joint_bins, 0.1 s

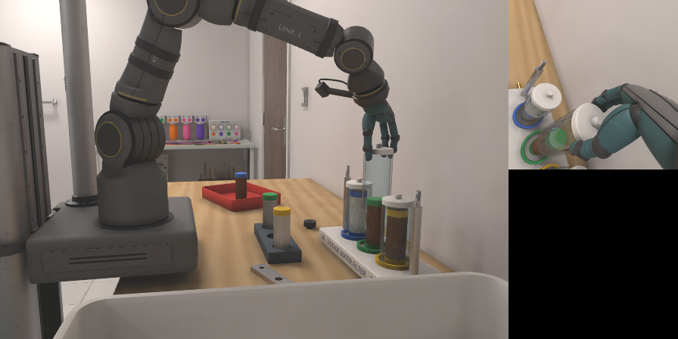R joints 39 18 25 95 27 44 -63, 534 -65 229, 1 0 -100, 87 50 0, 49, tips 13 8 105, 20 70 105, 6 70 105. Torso joints 582. Base. Camera 144 -812 328, 18 97 -16, 98 -19 0

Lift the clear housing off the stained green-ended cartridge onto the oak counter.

133 124 129 128 132 136 120 110 128 128 128 128 128 128 128 128 128 128 128 128 128
